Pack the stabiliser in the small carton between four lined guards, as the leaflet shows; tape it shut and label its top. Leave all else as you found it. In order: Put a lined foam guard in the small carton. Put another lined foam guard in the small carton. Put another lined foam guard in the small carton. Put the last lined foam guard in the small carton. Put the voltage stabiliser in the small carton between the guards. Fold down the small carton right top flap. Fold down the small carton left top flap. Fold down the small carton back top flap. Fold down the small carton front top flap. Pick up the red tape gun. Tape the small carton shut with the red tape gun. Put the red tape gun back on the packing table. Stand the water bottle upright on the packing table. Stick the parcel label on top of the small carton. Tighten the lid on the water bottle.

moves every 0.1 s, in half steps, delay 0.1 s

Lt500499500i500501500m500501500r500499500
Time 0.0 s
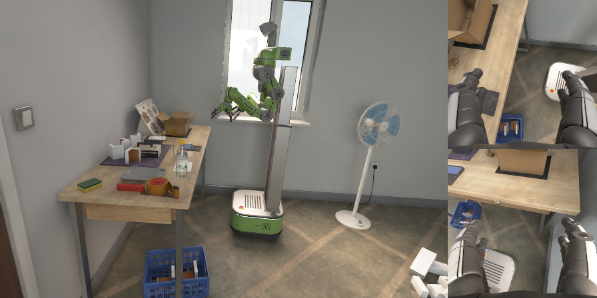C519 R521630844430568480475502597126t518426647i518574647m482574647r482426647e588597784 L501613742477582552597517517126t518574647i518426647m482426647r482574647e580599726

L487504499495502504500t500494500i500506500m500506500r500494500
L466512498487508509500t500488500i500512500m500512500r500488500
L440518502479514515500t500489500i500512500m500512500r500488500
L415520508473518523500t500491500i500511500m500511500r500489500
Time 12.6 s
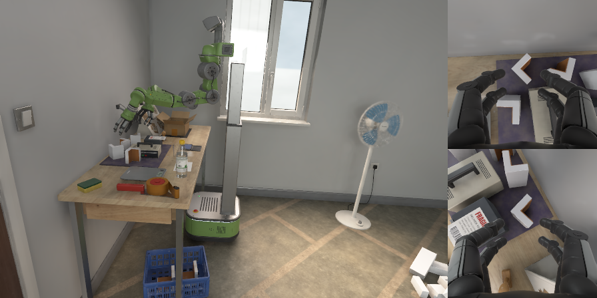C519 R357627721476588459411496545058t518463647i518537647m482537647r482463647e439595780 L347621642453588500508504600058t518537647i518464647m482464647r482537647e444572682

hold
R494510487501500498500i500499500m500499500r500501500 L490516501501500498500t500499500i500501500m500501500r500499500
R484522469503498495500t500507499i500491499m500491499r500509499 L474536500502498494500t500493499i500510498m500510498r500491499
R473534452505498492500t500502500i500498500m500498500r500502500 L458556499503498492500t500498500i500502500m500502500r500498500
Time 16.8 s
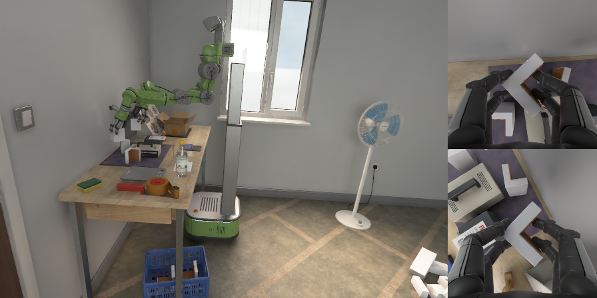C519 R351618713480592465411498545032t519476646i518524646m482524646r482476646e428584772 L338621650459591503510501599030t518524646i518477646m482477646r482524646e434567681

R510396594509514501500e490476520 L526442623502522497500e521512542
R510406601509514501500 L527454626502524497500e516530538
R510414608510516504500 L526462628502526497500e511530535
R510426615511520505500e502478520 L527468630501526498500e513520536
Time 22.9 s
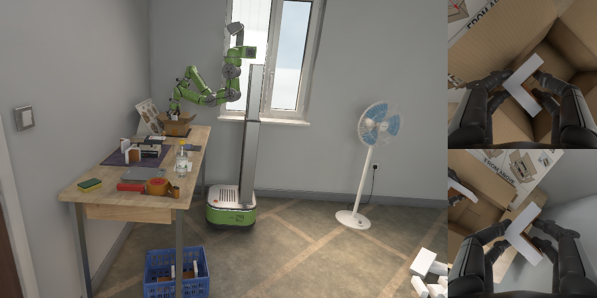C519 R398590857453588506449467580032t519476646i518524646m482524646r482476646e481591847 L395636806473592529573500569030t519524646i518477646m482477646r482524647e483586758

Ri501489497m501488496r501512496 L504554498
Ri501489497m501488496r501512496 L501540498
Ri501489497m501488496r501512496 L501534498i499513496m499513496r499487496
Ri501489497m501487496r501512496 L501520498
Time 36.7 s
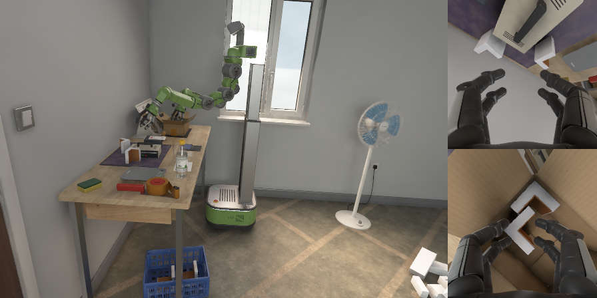C519 R403639801473593475433500574042t519471646i518529646m482529647r482471646e494599837 L374614659447579468563511423058t518537647i518463647m482463647r482537647e472582718

R459492557526498467500e398456485
R460494560526500467500e400450486
R469492549522500473500
R481492538517500480500
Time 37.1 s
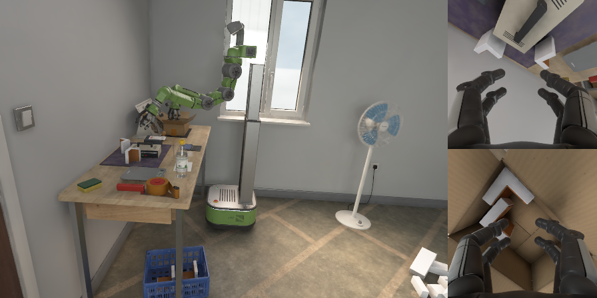C519 R395638813495600491432503574043t519470646i518529646m482530647r482470646e475591834 L374614659447579468563511423058t518537647i518463647m482463647r482537647e472582718

R493494522510500488500
R499496509
hold
hold
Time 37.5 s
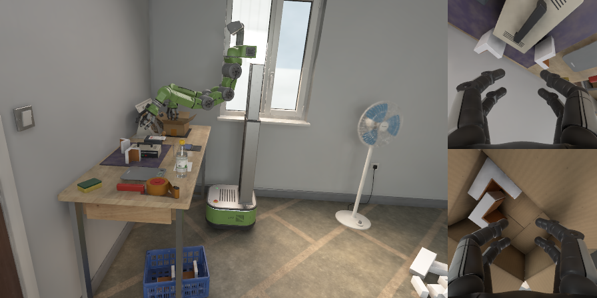C519 R394637816503600497433504574043t519470646i518530646m482530647r482470646e467585834 L374614659447579468563511423058t518537647i518463647m482463647r482537647e472582718

Rt500492500i500497500m500496500r500503500
Rt500491501i500498501m500498501r500502501
Rt500491501i500498501m500498501r500502501
Rt500491500i500498501m500498501r500502501
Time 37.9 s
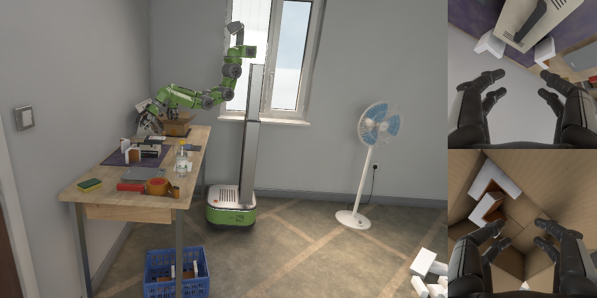C519 R394637816503600498433504574049t519463647i518528647m482528647r482472647e467585833 L374614659447579468563511423058t518537647i518463647m482463647r482537647e472582718

Rt500491500i500498501r500502501
Rt500491500i500498501m500498501r500502501
Rt500491500i500498501m500497501r500503501
Rt500492499i500497500m500497500r500503500
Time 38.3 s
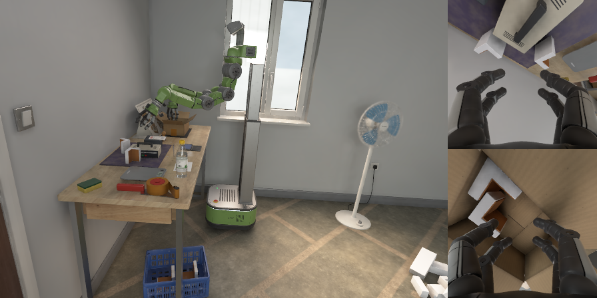C519 R394637816503600498433504574058t519452647i518526648m482526648r482474648e467585833 L374614659447579468563511423058t518537647i518463647m482463647r482537647e472582718

Rt500493499i500496500m500496500r500504500
Rt500495500i500496500m500495500r500504500
Ri500496500m500496500r500504500
Rt500498500i500496499m500495499r500504499
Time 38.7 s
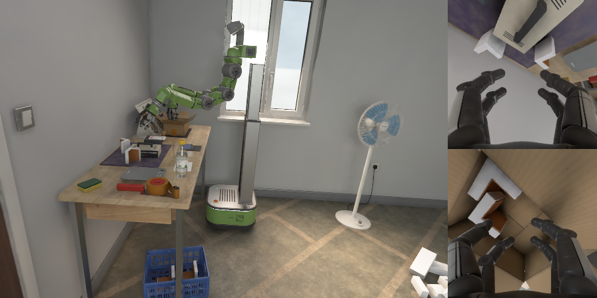C519 R394637816503600497433504574062t519444646i518522648m482521648r482478648e467585833 L374614659447579468563511423058t518537647i518463647m482463647r482537647e472582718

R502502504t500497500i500496499m500495499r500505499
R501520503498500499500i500496499m500495499
R502542501497500498500i500497500m500496499r500504500
R502556501t500497500i500497500m500496499r500504500
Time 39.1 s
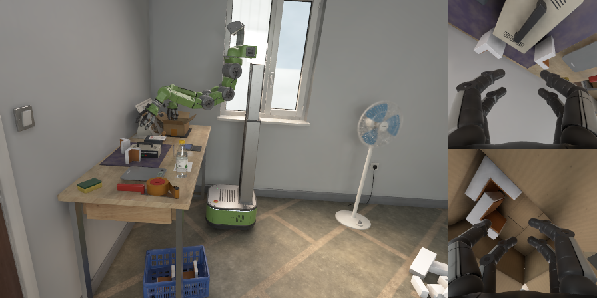C519 R394640816504600497433505574061t519441647i518518647m482516647r482483647e467586834 L374614659447579468563511423058t518537647i518463647m482463647r482537647e472582718

R503562502i500497500m500496499r500504499
R507556500i500496500r500504499
R515544498497500501500t500498500i500496500m500498500
R529528495497500498500t500498500i500496499
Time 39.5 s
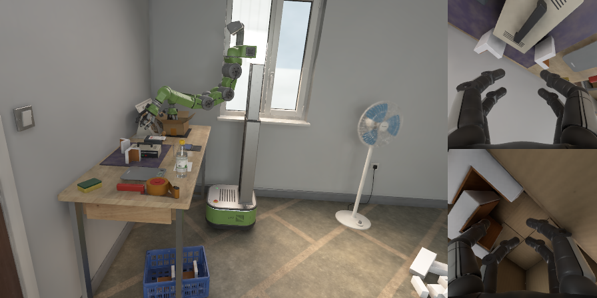C519 R394653816504600496433506574059t519438647i518514647m482512646r482487647e467589834 L374614659447579468563511423058t518537647i518463647m482463647r482537647e472582718

R538512493495500497500t500497500i500496499
R540504490493500496500i500499499
R537502486493500493500
R533504481491500492500i500501500
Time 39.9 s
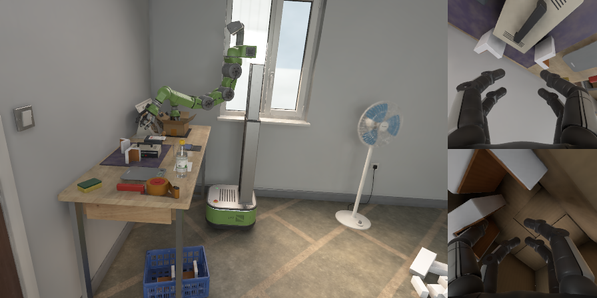C519 R402656813508599492433511573059t519435647i518510646m482511647r482488647e473592835 L374614659447579468563511423058t518537647i518463647m482463647r482537647e472582718

R527504479491500492500
R526506485494500494500
R521500489
R513498491
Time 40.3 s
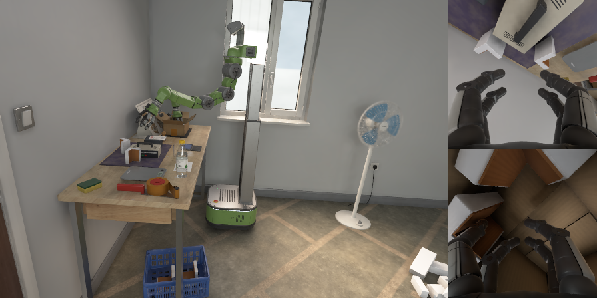C519 R407657810511599488434517573060t519435647i518511646m482511647r482488647e475593834 L374614659447579468563511423058t518537647i518463647m482463647r482537647e472582718

R505500492
R500500488
R500500488t500498499
R500498493t500496499
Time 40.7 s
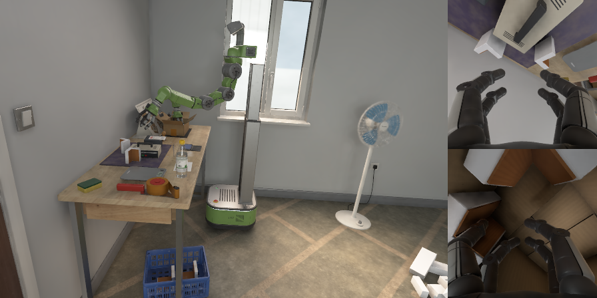C519 R408657807512599488434517573059t519435647i518511646m482511647r482488647e476593833 L374614659447579468563511423058t518537647i518463647m482463647r482537647e472582718

R500496500
R495486511
R490472520501500503500
R489448517504500505500t500501500
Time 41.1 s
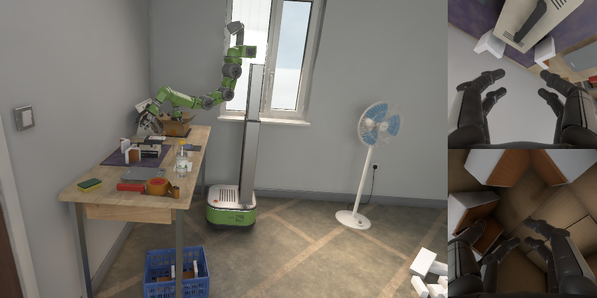C519 R406654808511599488433517573063t518432646i518511646m482511647r482488647e475592834 L374614659447579468563511423058t518537647i518463647m482463647r482537647e472582718

R495424511507500504500t500503501e495486497
R498408506507500504500
R497402505507500504500
R497404505507500504500t500501500
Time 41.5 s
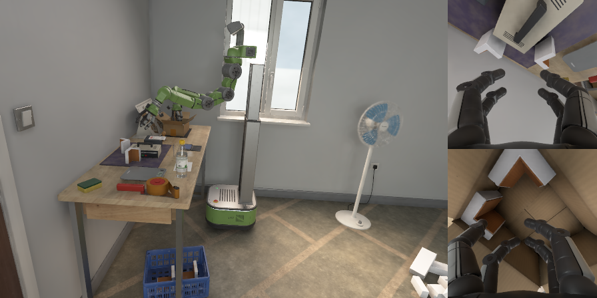C519 R405636810507599492433510574060t518435647i518511646m482511647r482488647e475587833 L374614659447579468563511423058t518537647i518463647m482463647r482537647e472582718

R498412506507500504500
R500430504505500503500
R500448504503500502500e495462497 Le498500499
R501472503e497472498 Le498502499
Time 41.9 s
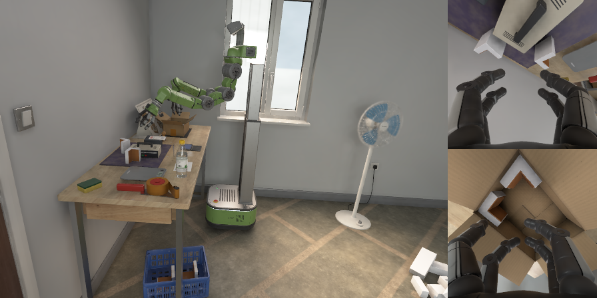C519 R404623811504600495433506574059t518435647i518511646m482511647r482488647e474581833 L374614659447579468563511423058t518537647i518463647m482463647r482537647e472582718

hold
hold
hold
R502524501
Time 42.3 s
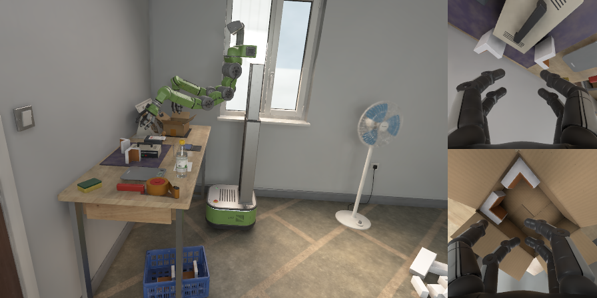C519 R404620811504600496433505574059t518435647i518511646m482511647r482488647e474578832 L374614659447579468563511423058t518537647i518463647m482463647r482537647e472583718

R502552501497500498500
R501576503496498495500
R499584502495500497500
R499590502495500497500
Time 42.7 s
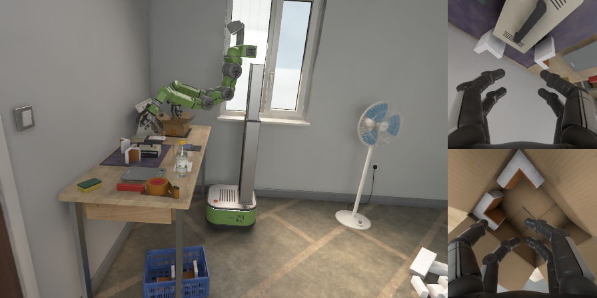C519 R404632811506600494433509573059t518435647i518511646m482511647r482488647e474582833 L374614659447579468563511423058t518537647i518463647m482463647r482537647e472583718

R500586500
R502580501497500501500e501534503 Le498496499
R506572499497500501500
R515552495494500498500
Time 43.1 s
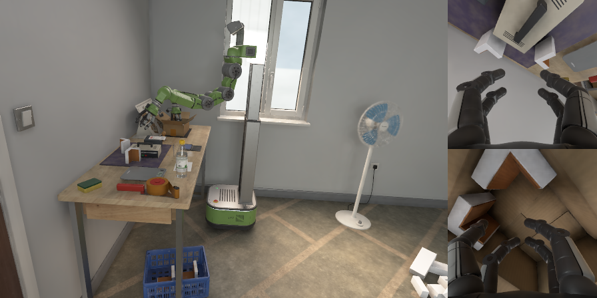C519 R403652810509599492433512573059t518435647i518511646m482511647r482488647e474590833 L374614659447579468563511423058t518537647i518463647m482463647r482537647e472582718

R524532489492500495500
R526516488493500496500
R525506490
R515500491
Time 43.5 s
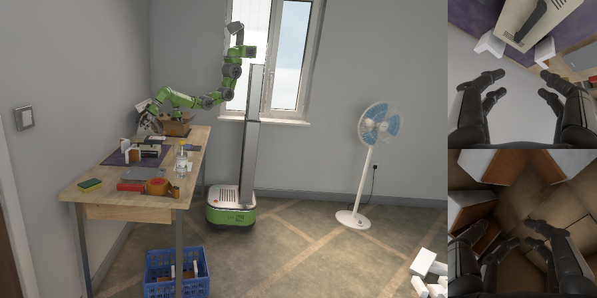C519 R407657808512599488433517573059t518435647i518511646m482511647r482488647e475592834 L374614659447579468563511423058t518537647i518463647m482463647r482537647e472582718

R505498489t500499500
R499498487498500499500t500497500
R499500490
R500500496t500497499
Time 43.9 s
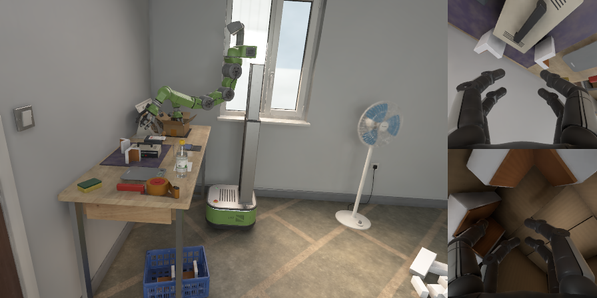C519 R408657805512598487433517573060t518434647i518511646m482511647r482488647e476592833 L374614659447579468563511423058t518537647i518463647m482463647r482537647e472582718

R500496500t500497499
R494486510502500501500
R488472519502500504500t500498499
R491446518504500505500t500502500
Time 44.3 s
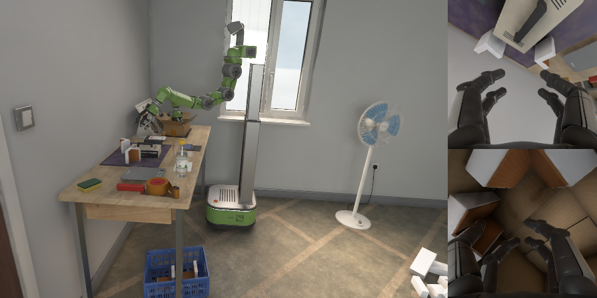C519 R407654806511599488433516573064t518431646i518511646m482511647r482488647e475591833 L374614659447579468563511423058t518537647i518463647m482463647r482537647e472582718

R496424510505500503500t500503500
R498408506507500504500t500503501
R498402506507500507500
R500404504506500506500
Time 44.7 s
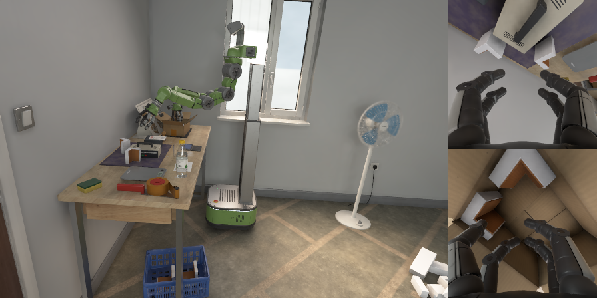C519 R405639808507599492433511573060t518434646i518511646m482511647r482488647e475587833 L374614659447579468563511423058t518537647i518463647m482463647r482537647e472582718

R500410504507500504500e488464493
R500428504506500502500
R498450503504500500500
R501474503
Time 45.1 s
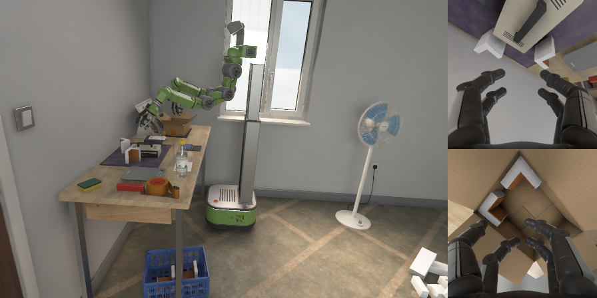C519 R405622809504600496433506574060t518435647i518511646m482511647r482488647e475580832 L374614659447579468563511423058t518537647i518463647m482463647r482537647e472582718

hold
hold
hold
R501492513498496503500t500520502i500518501m500517501r500483501 L505496527499502497500t500498500i500502500m500502500r500498500
R498486525494490506500t500529500i500524500m500523500r500477500e506494513 L505496555499506497500t500496499i500506499m500506499r500494499e501504510
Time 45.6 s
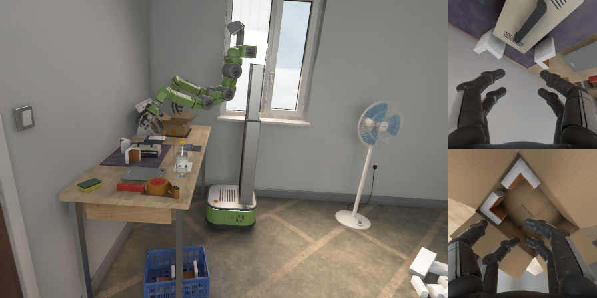C519 R405620809504600496433505574060t518435647i518511646m482511647r482488647e474578832 L374614659447579468563511423058t518537647i518463647m482463647r482537647e472582718

R498478537491486506500t500526499e508492521 L507496587500512496500t500498500i500502500m500502500r500498500e511520535
R496474547489484507500e501496513 L508498611499516494500e517520544
R495470556486480510500i500504500 L507500627500516493500e518518549
R494464562484476514500 L507496635500518493500m500499500
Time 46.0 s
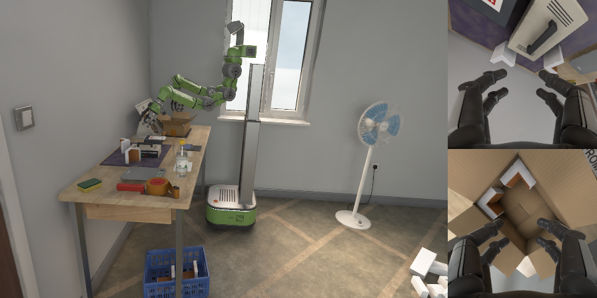C519 R403616816499599490425506566054t518464647i518534646m482533647r482466647e477578837 L375614678448581472556508417052t518534647i518466647m482466647r482534647e476586728

R492460568484474514500t500501500 L508498637500520493500
R490458572485474516500 L508498637502520494500
R490458572484472518500 L508500637502520494500
R492458573487472518500 L508500637502520494500
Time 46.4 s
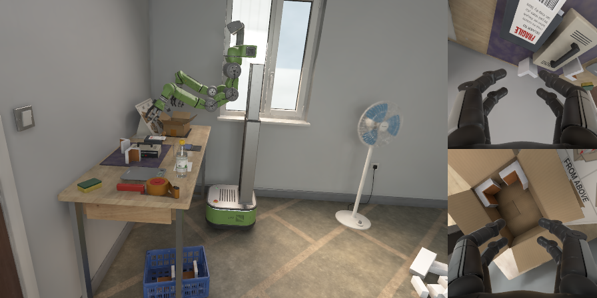C519 R401608829492597479414505552053t518465647i518534647m482534647r482466647e478577843 L377614703448583478546505411053t518535647i518466647m482466647r482535647e480588735

R492460568487476518500 L506498636502520494500
R492464561488478516500 L506498636502520494500
R494470551491482514500 L509498636502520494500
R495474542493484512500 L509500636502522494500
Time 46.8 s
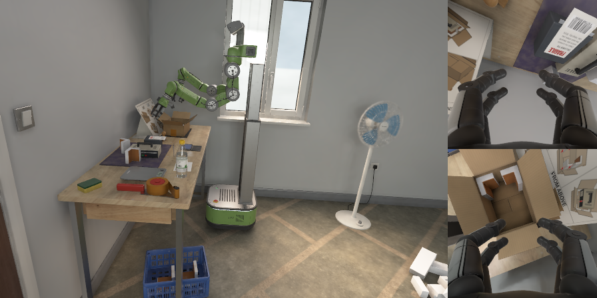C519 R399599844485593466406497533053t518465647i518534647m482534647r482465647e477574852 L378614736449585486532503405053t518535647i518466647m482466647r482535647e482588745

R499480532494488510500 L507498635500522496500
R501484522496492507500 L509498636500522496500
R501492510 L509498636502520497500
Re510474499 L508500633502520497500
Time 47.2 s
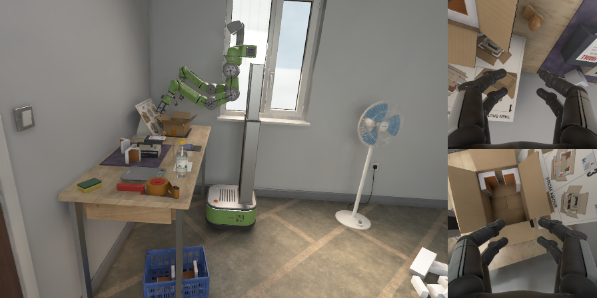C519 R398596850482590461404492526053t518465647i518534647m482534647r482465647e476572855 L380614765451587493517502402053t518535647i518466647m482466647r482535647e481586754

Re512474496 L508500623502518497500
Re512478496 L507498609503516499500
R504498498501500503500 L506498584503514499500
Re508480495 L506498558503510499500
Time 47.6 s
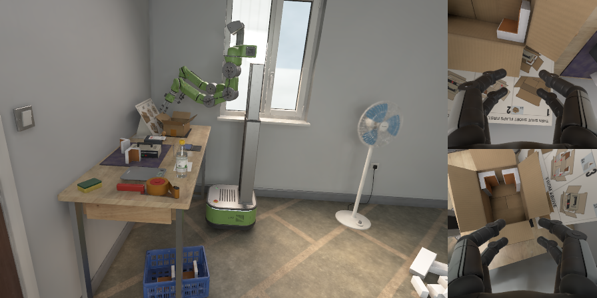C519 R398596850482590461404492526053t518465647i518534647m482534647r482465647e476572855 L381614787452587499507502400053t518535647i518466647m482466647r482535647e479585760

R503498499500500500500 L505498529
hold
R502498497 L501498498500502500500
L500498496
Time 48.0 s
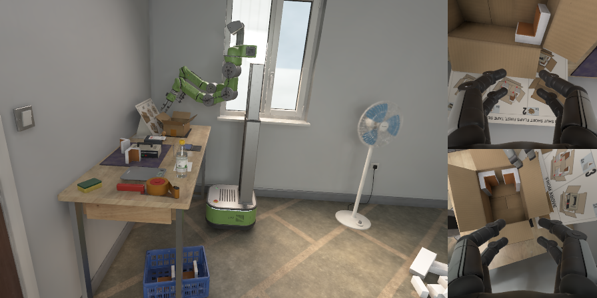C519 R398596850482590461404492526053t518465647i518534647m482534647r482465647e477571855 L381614796452588502502503400053t518535647i518466647m482466647r482535647e478584763

hold
hold
hold
L504498498
R503496495 L503498495
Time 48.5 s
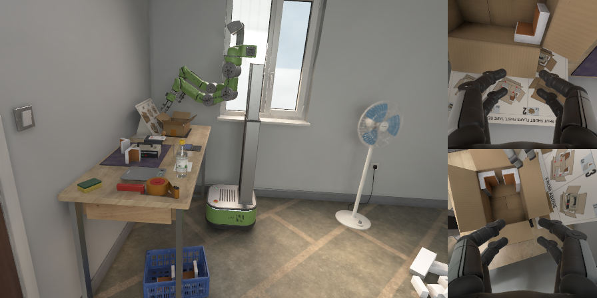C519 R398596850482590461404492526053t518465647i518534647m482534647r482465647e477571855 L381614796452588502501503400053t518535647i518466647m482466647r482535647e477584763

hold
R502498497
hold
hold
B501501503
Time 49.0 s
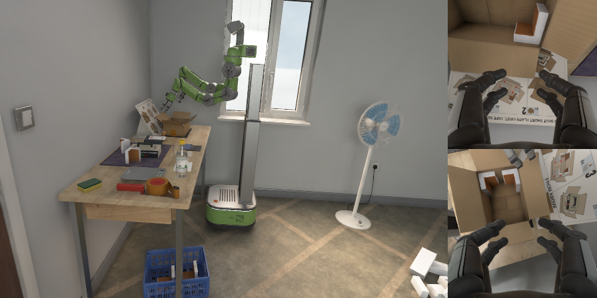C519 R398596850482590461404492526053t518465647i518534647m482534647r482465647e477571855 L381614795452588502501503400053t518535647i518466647m482466647r482535647e478584762

B506504511
B514510523
B521516536
B527521548
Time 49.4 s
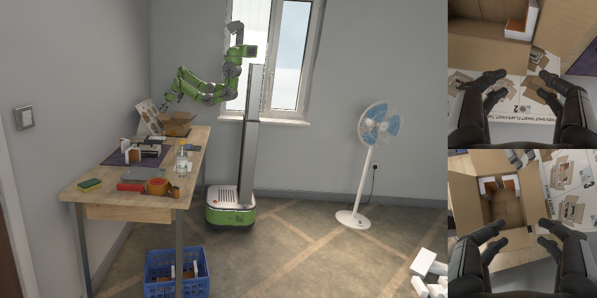C519 R393595842483590460403491521053t518465647i518534647m482534647r482465647e472571851 L379613787452588499506502400053t518535647i518466647m482466647r482535647e476584759

B533525559
B537529567
B540532573
B542534577
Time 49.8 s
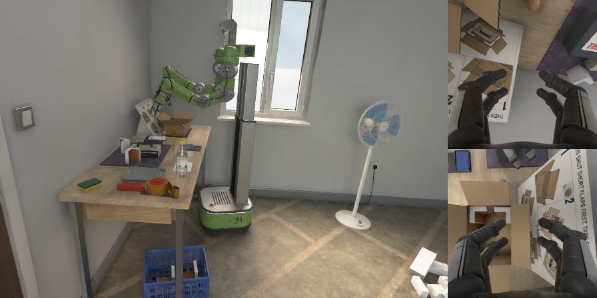C519 R369596797492590457400492501053t518465647i518534647m482534647r482465647e445571821 L366614740453588490526503404053t518535647i518466647m482466647r482535647e468584732

B543535579
B543535579
B542534577
B540532573
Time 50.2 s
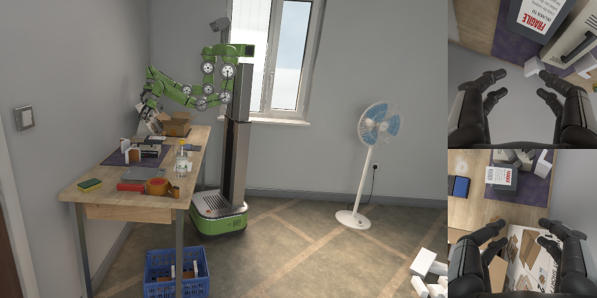C519 R356596750501590457402492481053t518465647i518534647m482534647r482465647e428571794 L365614694456588481545503411053t518535647i518466647m482466647r482535647e467584711

B536528566
B532524557
Re504490500 B526520547
B520515535
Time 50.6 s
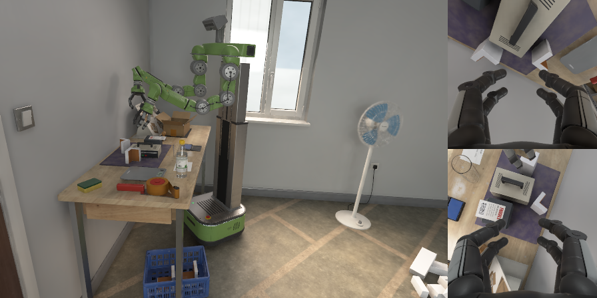C519 R353596702509590458408492462053t518465647i518534647m482534647r482465647e413571755 L373614649461588473562503422053t518535647i518466647m482466647r482535647e470584682

R505498508 B513510523
B506504511
hold
hold
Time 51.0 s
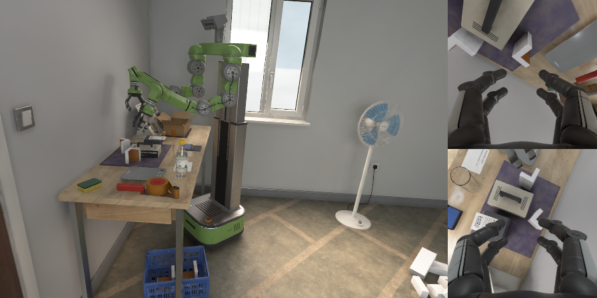C519 R354596692511590459410492458053t518465647i518534647m482534647r482465647e412570747 L377614639462588471565503424053t518535647i518466647m482466647r482535647e471584677

hold
hold
Re500492500 Le497502498
hold
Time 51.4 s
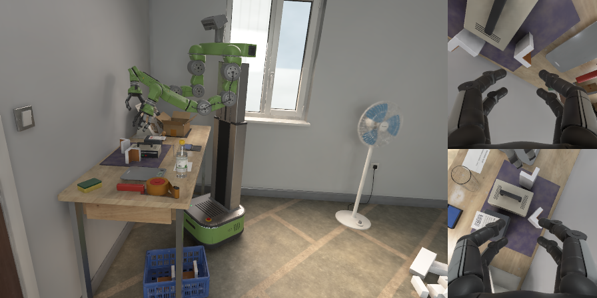C519 R354596693511590458410492458053t518465647i518534647m482534647r482465647e412570748 L376614641462588470565503424053t518535647i518466647m482466647r482535647e471584677

hold
hold
hold
hold
